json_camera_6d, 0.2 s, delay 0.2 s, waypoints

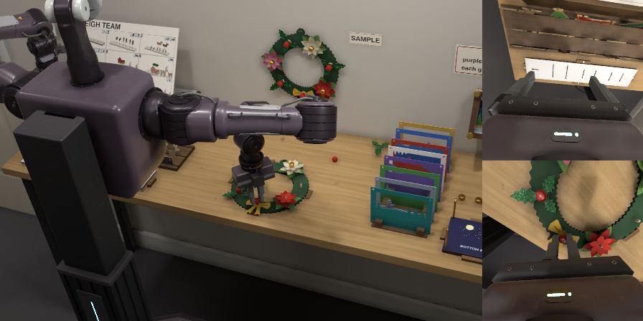R 45 109 1848, 11 79 60, 93 -30 21, 15. L -581 -189 2067, 11 79 60, 91 16 -38, 110. Base. Camera 1242, -11 -79 -60
{"right": {"position": [0.045, 0.109, 1.848], "rotation": [-0.349, -0.535, 0.769, 0.930, -0.298, 0.215], "gripper": 0.015}, "left": {"position": [-0.581, -0.189, 2.067], "rotation": [0.392, -0.590, 0.706, 0.913, 0.157, -0.376], "gripper": 0.110}, "base": [0.000, 0.000, 0.000]}

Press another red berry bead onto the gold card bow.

{"right": {"position": [0.045, 0.116, 1.852], "rotation": [-0.350, -0.536, 0.769, 0.930, -0.298, 0.215], "gripper": 0.000}, "left": {"position": [-0.581, -0.189, 2.067], "rotation": [0.392, -0.591, 0.705, 0.913, 0.158, -0.375], "gripper": 0.110}, "base": [0.000, 0.000, -0.001]}
